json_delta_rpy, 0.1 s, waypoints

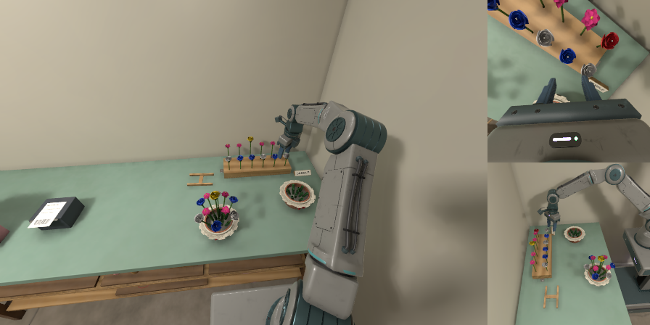R 696 -119 161, 14 9 -99, 61 -79 1, 50. Base. Camera 7 142 736, 74 -7 -67, -10 -100 0

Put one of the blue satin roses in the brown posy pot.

{"arm": {"position": {"x": 40.8, "y": 23.8, "z": 4.1}, "rotation": {"roll": 2.1, "pitch": -1.8, "yaw": 7.2}}, "base": {"forward": 0.2, "left": 0.0, "turn_left": 0.0}}
